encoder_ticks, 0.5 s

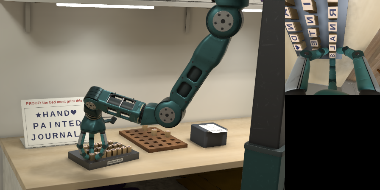R joints -19 21 81 -36 -83 -116, 526 81 46, 1 0 -100, -69 72 -1, 26, tips 0 -21 152, 19 11 152, -18 11 152. Torso joints 751. Base. Camera -545 1348 649, 55 -81 -22, -82 -57 5
1835,2282,2968,1633,1107,725,26,0,-21,152,19,11,152,-18,11,152,751,0,0,2048

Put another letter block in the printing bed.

1835,2283,2989,1635,1089,712,28,0,-22,152,20,11,152,-19,11,152,751,0,0,2048
